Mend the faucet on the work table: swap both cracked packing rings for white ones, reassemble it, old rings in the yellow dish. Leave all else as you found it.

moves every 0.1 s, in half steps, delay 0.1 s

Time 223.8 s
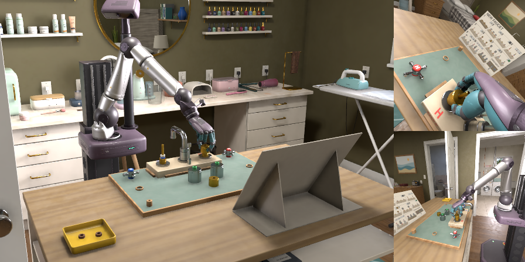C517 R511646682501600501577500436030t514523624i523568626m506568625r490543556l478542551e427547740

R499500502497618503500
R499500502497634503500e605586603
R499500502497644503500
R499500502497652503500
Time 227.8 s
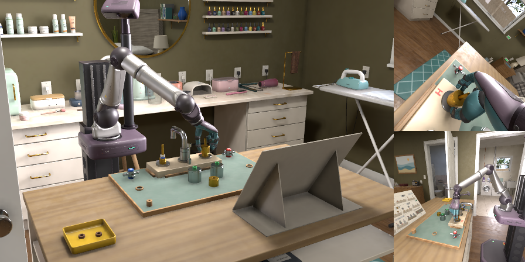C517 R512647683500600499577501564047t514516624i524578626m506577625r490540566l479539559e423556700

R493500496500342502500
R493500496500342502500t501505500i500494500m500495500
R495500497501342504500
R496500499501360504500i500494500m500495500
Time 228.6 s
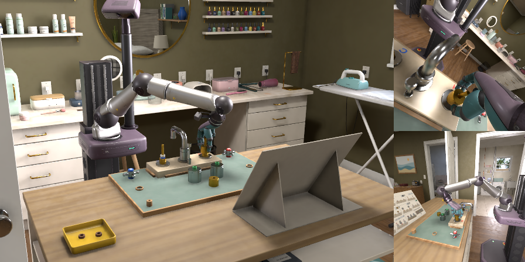C517 R512646683501600500449500586034t515522624i524571626m506570625r490540566l479539559e447580690

Rt500509498i499493498m500496498r500500499l500500499
Rt501517496i498489498m500493497r500500497l501500497
Rt501521494i498487497m500490496
R496498501500518500500r500500497
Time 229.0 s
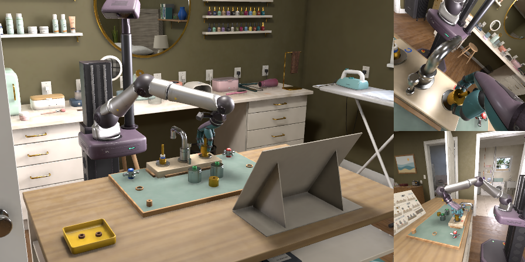C517 R511647683500600500445500584031t515524624i524570625m506569625r490540564l479539558e448581690

R496498501500560500500i499487497m500490497r500500497l501500498
R496498501500602500500t501514497i499489498m500492498l500500498
R498498500500634500500t502513497i499490498m500493498r500500497l500500498e412426494
R498498500502650500500t503516496m499492497r500500497l500500498
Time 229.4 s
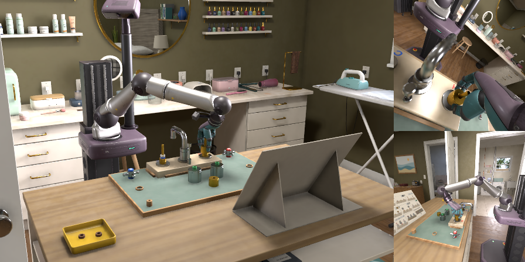C517 R511647682500600500464501593030t514524624i525569626m506569625r490540561l479539555e444578689

R498498500502658500500t504518495i498489497m499491497l500501498
R498498500501660498500t504521495i497488497m499490497r500501498l500501498
R498498500501660498500m500491497
R496498501500660498500t503521494l500501499
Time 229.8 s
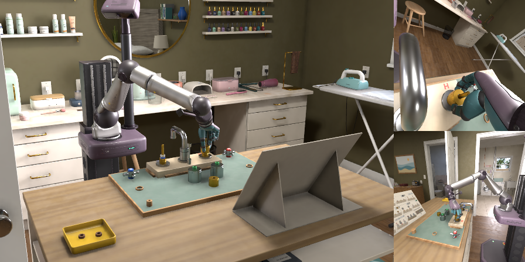C517 R511647683500600500540501592030t515523624i524568625m506567625r490540558l479540553e429564691

R496498499500660498500t502522494r499501499l500501499
R496498499500652498500
R496498499500638498500
R496500501500622498500t504522494r500502499l500501499
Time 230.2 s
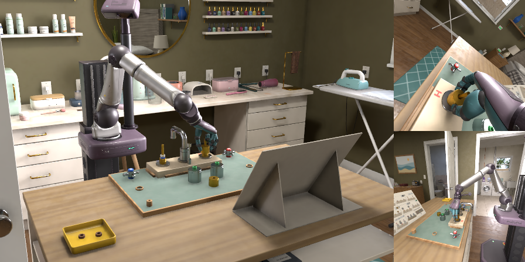C517 R511647682499600500594501533030t514523624i524568625m506567625r490541557l478541551e419551706

R496500501500608498500
R496498501500598498500
R497498503500592498500
R497498503498588499500e542500609
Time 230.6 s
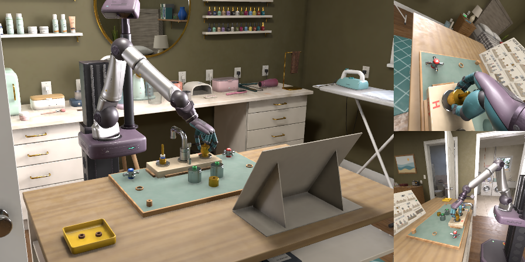C517 R511647682499600501596501473030t514523624i524568626m506568625r490543556l478542551e420546722

R499500502498588499500
R499500502498590500500e557518609
R499500502498594500500
R499498502499602502500
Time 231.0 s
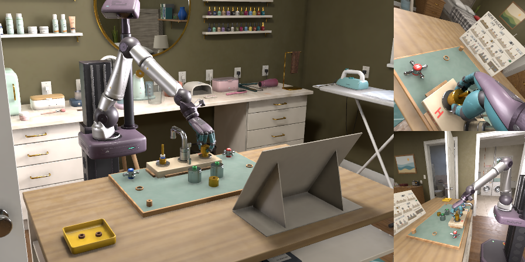C517 R511647682501600501574501433030t514524624i524568626m506568625r490543556l478542551e426546738

R499498502497620503500
R499498502497638503500
R499498502497650503500
R500498502497656503500
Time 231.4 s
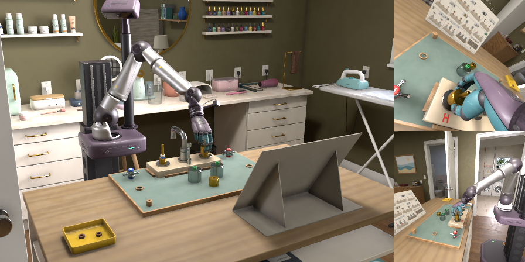C517 R511647682501600502534502406030t515523624i524568626m506568625r490543556l478542551e438553754

R500498502497658503500
R500498502499658502500
R500498502499658502500
R499498502500658502500
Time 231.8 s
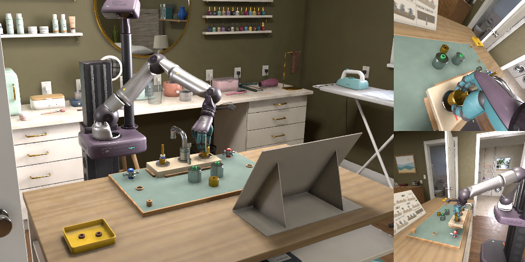C517 R511647682502600500456501410030t513523624i524568626m506568625r490543556l478542551e456569760

R499498502503658503500
R499498502503640503500t504513497i499493498m500494498
R499498502503596503500t501502500i500499500m500499500
Rt500498500i500502500m500501500
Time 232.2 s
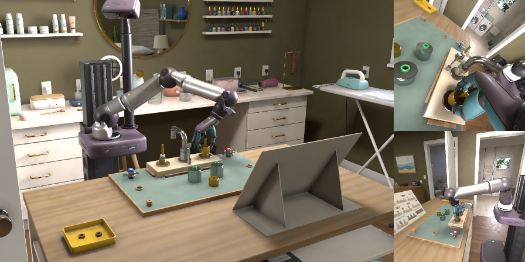C517 R511647682502600499402502480030t513523624i524568626m506568625r490543556l478542551e469583746

R499498502t501496500i500503500m500503500
R499500504502488501500t501492500i500509500m500507500r500499501l500499501
R499500502502442501500t502493500i500509499m500508500r500499502l501497503
R499498502500396500500t502497500i500506499m501506500r500498506l501498505
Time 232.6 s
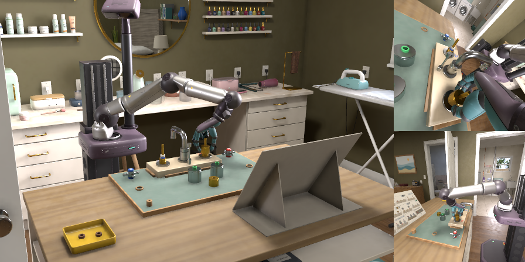C517 R511647682501600499400501501038t513519624i524573626m506572625r490543556l478542551e471587740

R497496503500364500500i500501500m501502500r500499504l501499503
R497496503498350500500l500501504
R497496503499344502500r500498503l500499504
R497498503497340503500r500498503e396402568
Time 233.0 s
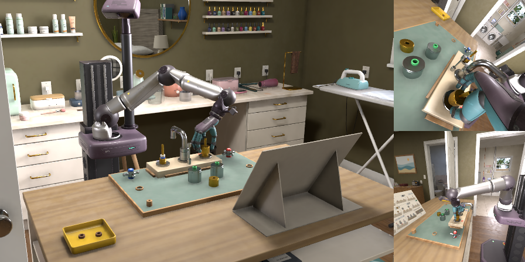C517 R511647682502600500415502447047t515516624i524578625m507578625r490541561l478540555e464578753

R497498503497340503500r500499503l501499503
R497498505496340501500r500500502
R497498505498340500500
R497500505498346500500r500501501
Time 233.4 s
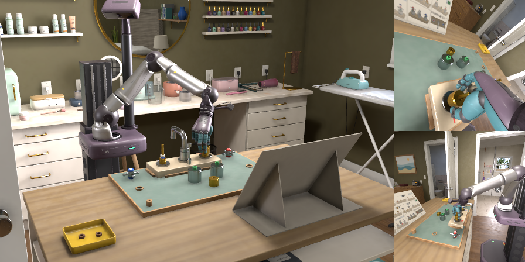C517 R511647682500600501470501405047t515516624i524578626m507578625r490539564l479539559e448563760

R497500505498362499500r500501501
R499498504498378499500
R499494504497392497500
R499492502497400497500e433468389
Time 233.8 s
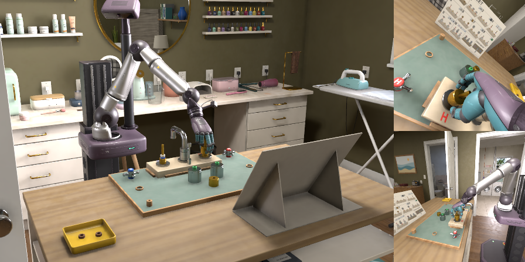C517 R511648682499600501545502411047t515516624i524578626m507578625r490540566l479539560e433550748

R498492500497406497500e442480393
R498492499497410497500e451490397
R500494498500410498500e456500392
R500492498500406498500
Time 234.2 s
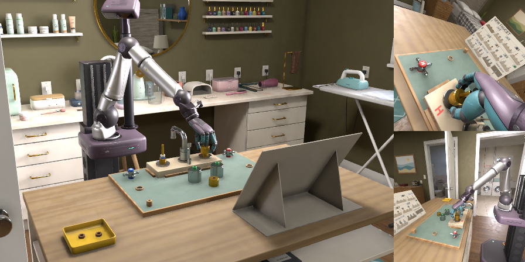C517 R511648683499600500584501445047t515516624i524578626m507578625r490540566l479539560e423546731

R500492500501402498500
R500492500501390496500
R500492500503374495500
R500494500503358495500e516558378
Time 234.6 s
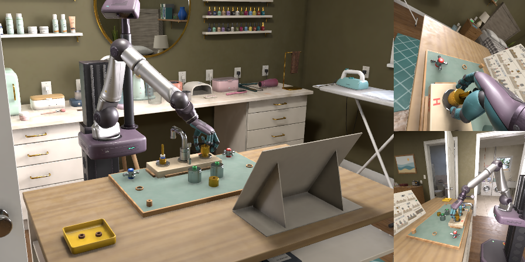C517 R511647683498600499600502497047t515516624i524578626m507578625r490540566l479539560e419547715

R498494500503348497500
R498496499501344498500
R496496499502342500500
R495498497502342500500
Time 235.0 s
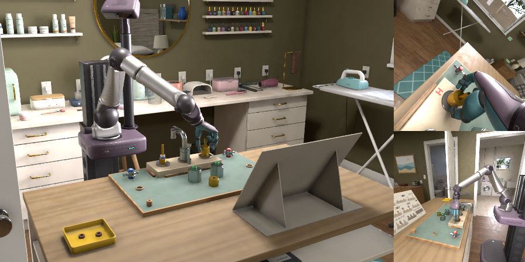C517 R512647683500600499576501565047t515516624i524578626m507578625r490540566l479539560e422556698

R493500498500342502500
R493500498500342502500t500505500i500494500m500495500
R493500498500342502500
R496498499501364504500i500494500m500495500
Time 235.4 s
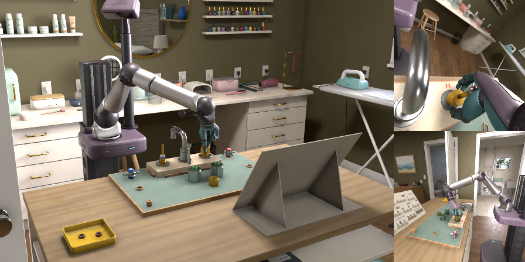C517 R512647683502600499504501600045t515517624i524576626m507577625r490540566l479539560e435571688

R496498499501406504500t500503500i500494500m500495500
R496498501t500503500i500494500m500495500
Rt500503500i500499499m500495500
Rt500499500m500498500
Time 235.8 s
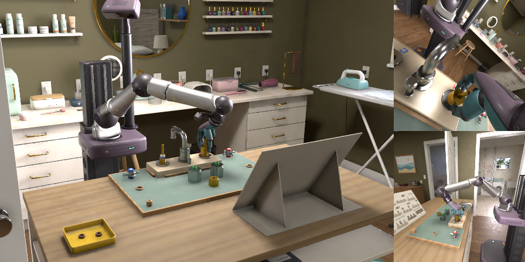C517 R511647683501600500448500586034t515522624i524570626m507570625r490540566l479539560e447581689

Rt501506499i499493499m500497499r500500499l500500499
Rt501513497i499489498m500494497r500500497l500500497
R498500499498520500500t501516497i499489498m499493497l501500497
R498500499498562500500t501517496i498489497m499492497r500500497
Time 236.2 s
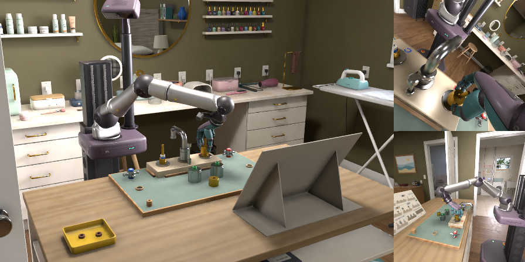C517 R511647683500600500446500584032t515522624i524570626m506569625r490540565l479539559e447581689

R498498499500606500500t502519495i498488497m500492497r500500497l501501497
R498498500500638498500t503519495m500491497e408422495
R498498500501652498500r500500497
R498498500501658498500i498487497r500500497l500500498
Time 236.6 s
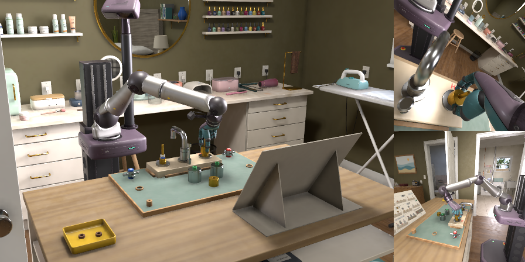C517 R511647682500600499482501598030t514524624i524569626m506568625r490540561l479540555e440576687

R498498500502660500500
R498498500502662500500r500501498l500500498
R496498501501660498500
R496498499501660498500
